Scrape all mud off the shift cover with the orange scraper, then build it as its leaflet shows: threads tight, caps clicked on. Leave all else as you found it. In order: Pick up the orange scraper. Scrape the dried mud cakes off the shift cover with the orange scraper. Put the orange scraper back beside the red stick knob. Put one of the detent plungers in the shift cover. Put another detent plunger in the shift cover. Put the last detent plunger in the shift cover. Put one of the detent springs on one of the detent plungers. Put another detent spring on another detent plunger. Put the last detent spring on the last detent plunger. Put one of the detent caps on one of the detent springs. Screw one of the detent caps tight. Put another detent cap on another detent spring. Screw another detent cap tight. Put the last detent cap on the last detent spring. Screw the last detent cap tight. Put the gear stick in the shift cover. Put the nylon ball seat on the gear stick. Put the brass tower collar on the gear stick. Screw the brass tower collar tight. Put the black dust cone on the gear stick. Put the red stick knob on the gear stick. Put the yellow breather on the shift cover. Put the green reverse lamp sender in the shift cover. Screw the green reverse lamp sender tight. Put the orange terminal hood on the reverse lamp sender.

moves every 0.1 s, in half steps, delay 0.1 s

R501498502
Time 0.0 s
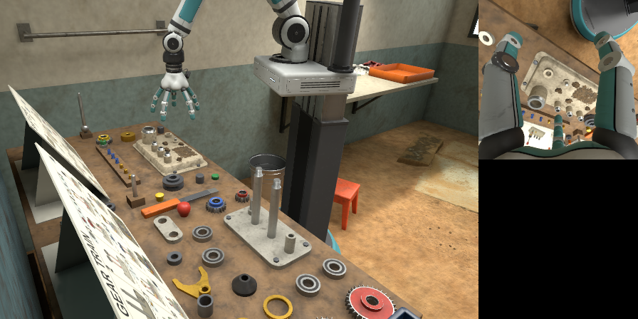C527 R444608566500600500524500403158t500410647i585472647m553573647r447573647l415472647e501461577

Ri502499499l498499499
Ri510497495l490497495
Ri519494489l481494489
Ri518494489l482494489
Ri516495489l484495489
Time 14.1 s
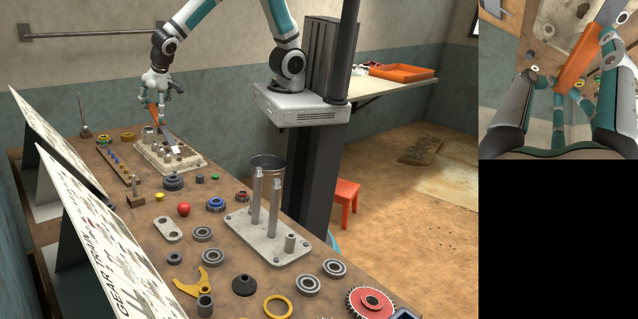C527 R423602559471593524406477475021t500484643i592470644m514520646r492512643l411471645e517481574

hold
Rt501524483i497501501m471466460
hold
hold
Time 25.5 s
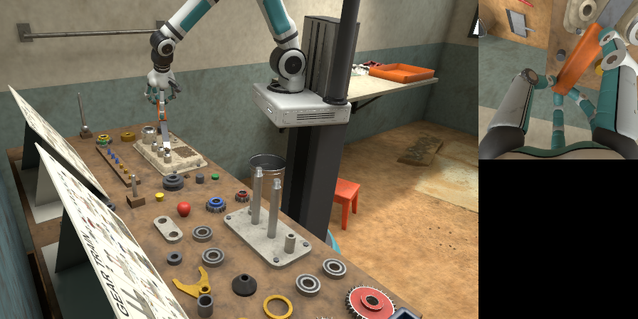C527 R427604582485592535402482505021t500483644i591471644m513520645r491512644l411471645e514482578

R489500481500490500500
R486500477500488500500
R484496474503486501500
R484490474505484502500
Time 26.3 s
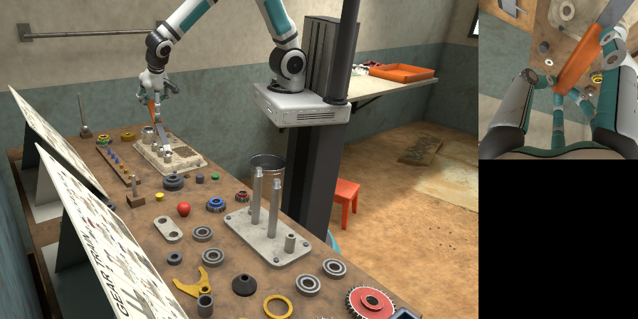C527 R420601570475589537403480484021t500483644i591471644m512520645r491512644l411471645e513483574

R502470444517480511500
R507470442515480514500
R514470444516480516500
R519472445516482516500
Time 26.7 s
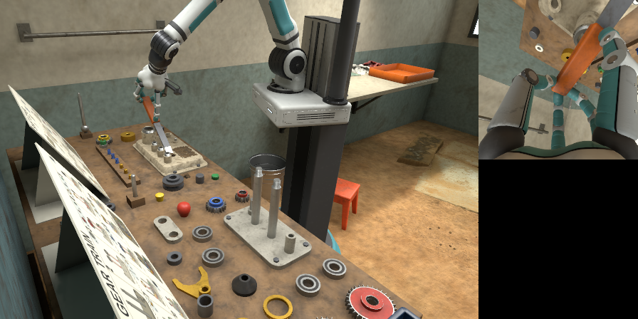C527 R420593555459581542411474463021t500483644i591471644m512520645r491512644l411471645e517482569

R526474447516486516500
R530476447515488514500
R533484448510486509500
R535494450504486505500
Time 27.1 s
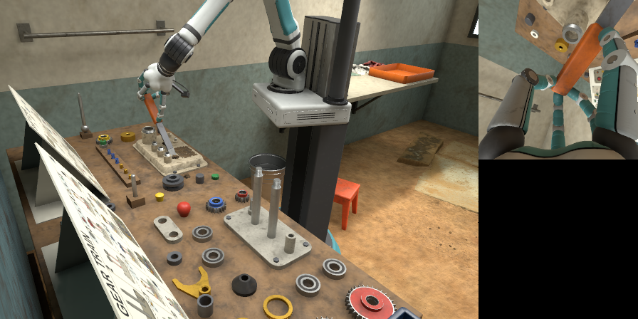C527 R425588543446571545419470450021t500483644i591471644m512520645r491512644l411471645e522481565

R541498454500490500500
R544500461497496499500
R535504473497500499500
R524510483
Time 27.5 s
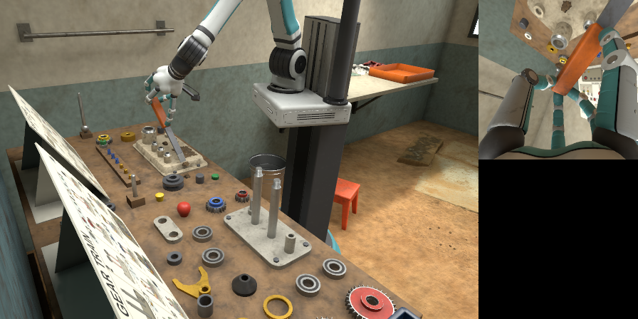C527 R433587534443571542422470445021t500483644i591471644m512520645r491512644l411471645e526480563

R516516490
R513516494
R516512490
R519508489t501525482m474464459
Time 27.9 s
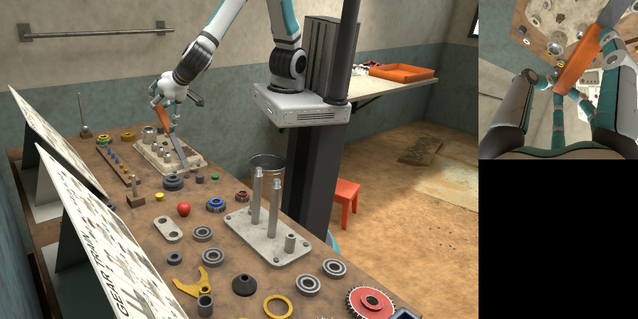C527 R437591530444571542422470446021t500483644i591471644m512520645r491512644l411471645e526481561

R521508486
R521508486497500499500
R514504491
R506498498
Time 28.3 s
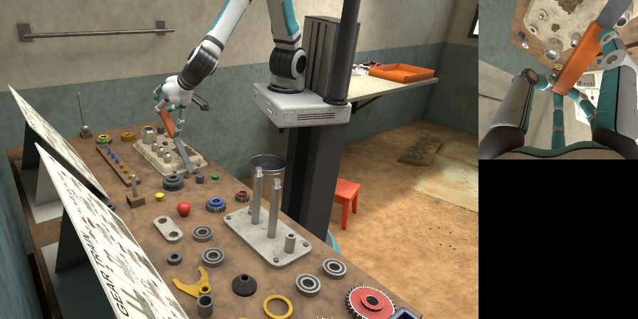C527 R441594526444571542421470446021t500483644i591471644m513520645r491512644l411471645e526482559

hold
hold
hold
R500476506499500498500
R497458516497502497500
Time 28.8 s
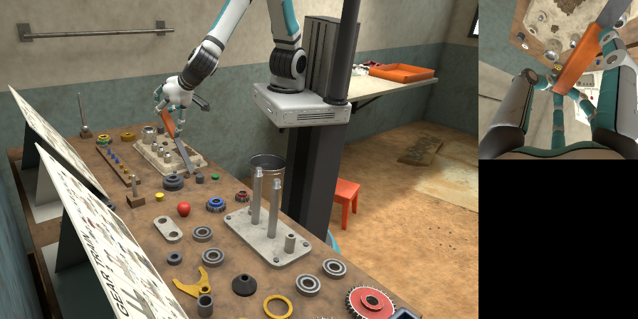C527 R441593526444572542421470446021t500483644i591471644m513520645r491512644l411471645e526482559

R483464548492508494500
R469480581487512492500
R461492596484514491500
R462500598486516490500
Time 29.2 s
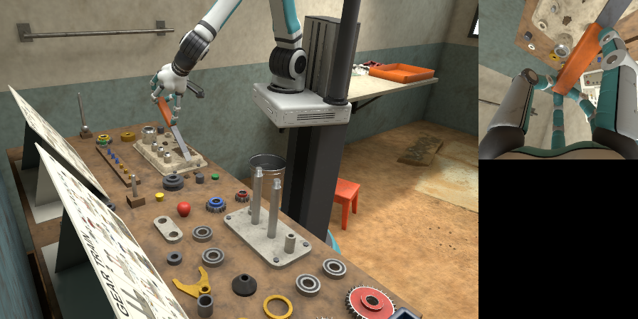C527 R436588539450577540417470453021t500483644i591470644m513520645r492512644l411471645e529479567

R461504596486516490500
R461508596487514492500
R460510599488516491500
R462512598488516489500
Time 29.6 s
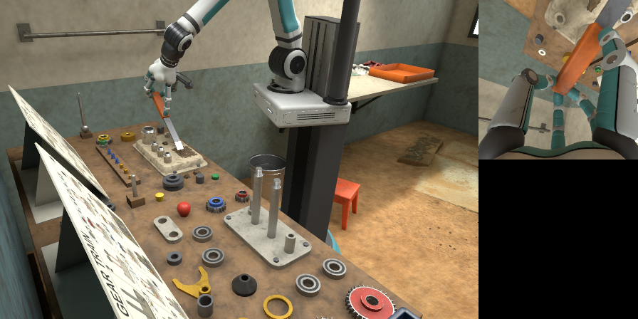C527 R427590560461584537410472467021t500483644i590470644m513520645r492512644l411471645e527478574

R461514596488516489500
R462516598488516489500
R463518595490516491500
R465520588490516491500
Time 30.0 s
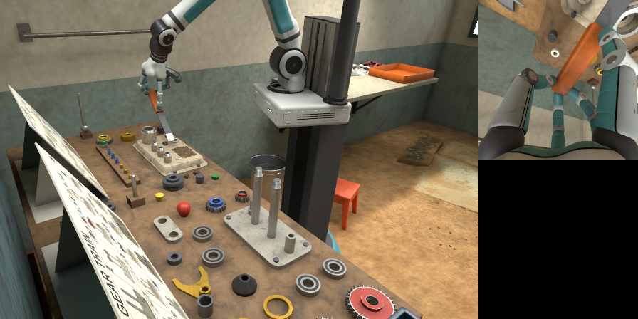C527 R419594581472590533404478481021t500483644i590470644m513520645r491512644l411471645e519480579

R473520569493514492500
R483518548494510496500
R493508523497504497500
R499498509
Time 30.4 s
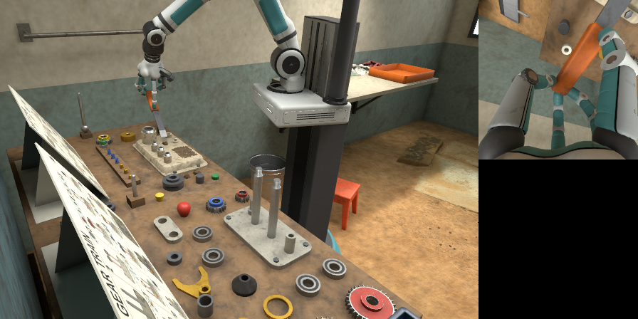C527 R413599595480593530402482491021t500483644i590471644m513520645r491512644l411471645e511483583

R503496501500500500500
R502498499
R502502499
R500516500498500501500
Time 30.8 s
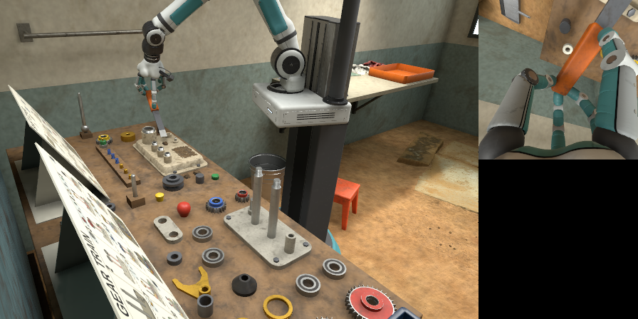C527 R413599595481593531402483491021t500483644i590471644m513520645r491512644l411471645e510483583

R500530500
R504524494501500502500
R508510487503500503500
R508502480503498503500
